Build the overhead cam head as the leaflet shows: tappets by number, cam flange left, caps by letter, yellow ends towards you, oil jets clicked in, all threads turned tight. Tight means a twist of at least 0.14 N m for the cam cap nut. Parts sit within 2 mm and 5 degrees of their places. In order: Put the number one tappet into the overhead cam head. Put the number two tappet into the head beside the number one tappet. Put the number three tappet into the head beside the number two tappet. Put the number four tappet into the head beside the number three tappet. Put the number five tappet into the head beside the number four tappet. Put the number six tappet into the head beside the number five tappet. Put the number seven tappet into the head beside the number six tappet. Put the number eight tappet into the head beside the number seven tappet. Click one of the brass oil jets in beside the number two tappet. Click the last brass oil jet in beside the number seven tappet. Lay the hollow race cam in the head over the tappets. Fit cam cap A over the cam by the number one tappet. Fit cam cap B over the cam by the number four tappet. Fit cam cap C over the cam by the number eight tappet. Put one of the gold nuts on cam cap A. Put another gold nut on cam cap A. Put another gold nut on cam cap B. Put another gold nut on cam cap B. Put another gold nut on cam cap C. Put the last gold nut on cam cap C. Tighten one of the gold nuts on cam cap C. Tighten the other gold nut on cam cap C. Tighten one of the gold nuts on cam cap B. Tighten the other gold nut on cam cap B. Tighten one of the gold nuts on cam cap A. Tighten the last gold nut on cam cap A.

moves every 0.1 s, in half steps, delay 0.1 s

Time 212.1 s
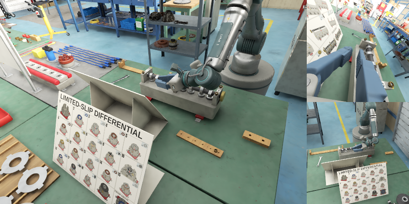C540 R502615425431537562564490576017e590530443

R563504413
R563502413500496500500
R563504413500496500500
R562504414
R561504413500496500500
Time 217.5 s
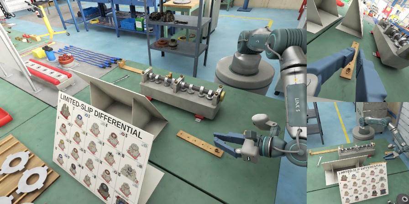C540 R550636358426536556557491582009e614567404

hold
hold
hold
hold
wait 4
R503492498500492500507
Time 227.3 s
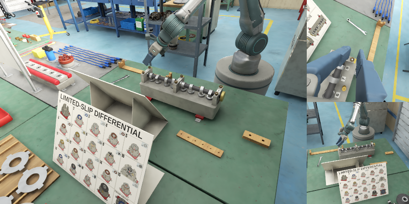C540 R484614473451582531548496588021e593513482

R508506501462504439500
R508512497464502442500
R508522497473500458500
R509524499485500476500
R508514501
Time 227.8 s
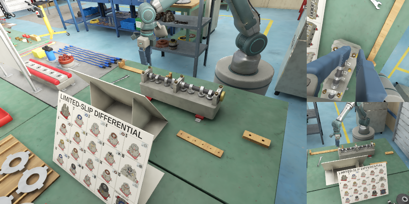C540 R485617473496600502549500587021e576521487

R506502501
hold
hold
R503498500499500498500
hold
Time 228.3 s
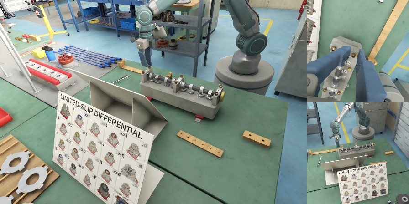C540 R486619473500600500549500587021e574523487

hold
hold
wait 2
R500508503
R496518505
R496514501
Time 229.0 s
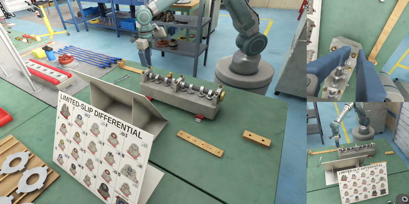C540 R485620473501600500549500587021e573523487

R501504492
R530498476
R554496469
R548494478
R519496499
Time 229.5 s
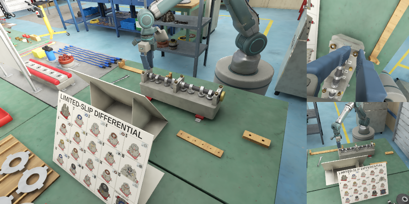C540 R490623470501600499549500587021e576522486

R477498523
R450498533
R460498519
R489498495
R530496476
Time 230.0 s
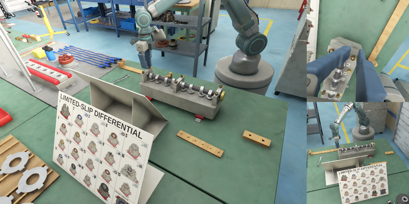C540 R484623473501600499549500587021e572524487

R556496468
R547494476
R519496499
R479498522
R452498532
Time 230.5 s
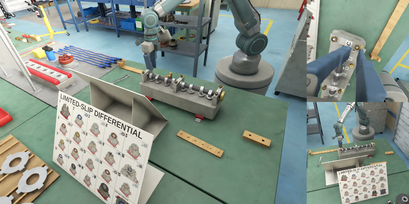C540 R492622469500600500549500587021e576522486

R460498519
R489498498
R530496476
R556496468
R549496475
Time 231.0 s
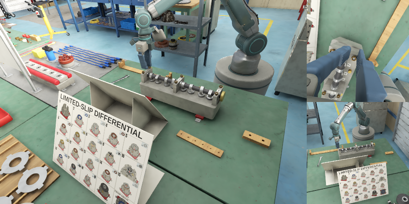C540 R486623472501600500549500587021e573523486

R519496499
R479498525
R451498535
R460498519
R489498495
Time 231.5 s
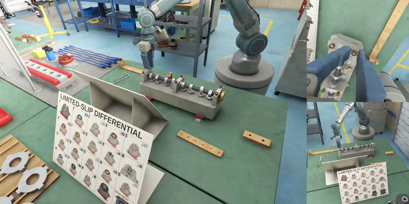C540 R487622472501600499549500587021e573523487

R529494475
R554496466
R549496475
R520496498
R477496523
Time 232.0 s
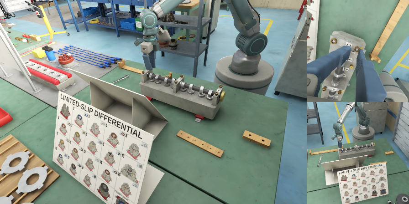C540 R492622468500600500549500587021e577521485

R451498535
R460500519
R489498495
R530494476
R556494468
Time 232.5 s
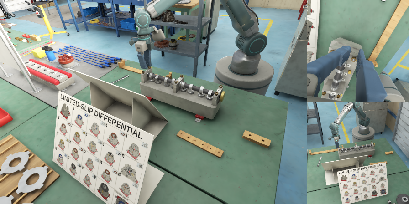C540 R484623472501600500549500587021e572525487

R548494478
R519496499
R479498522
R452500532
R460500519
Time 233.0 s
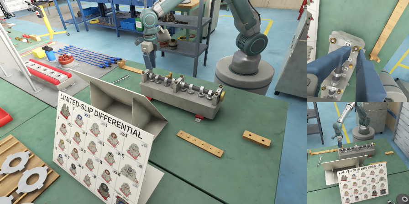C540 R490622470500600500549500587021e576522486

R489498498
R530494476
R556494468
R547494476
R519496499
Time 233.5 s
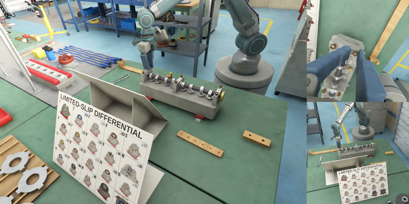C540 R490623470501600500549500587021e576522486

R477498523
R452498532
R461498518
R490498497
R528496478
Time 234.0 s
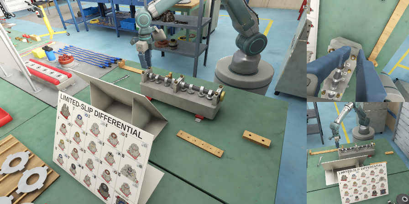C540 R485623473501600499549500587021e572524487

R554496469
R547496476
R520496498
R482498520
R458498530
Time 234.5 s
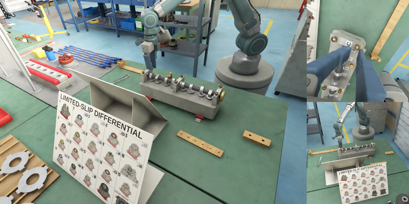C540 R492622469500600500549500587021e578521486

R464498518
R490498497
R525496477
R551496471
R545494478
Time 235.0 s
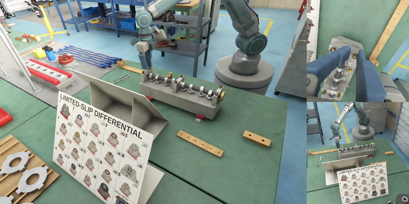C540 R488623470501600499549500587021e576522486

R519494499
R479498522
R454500532
R464500518
R492496496
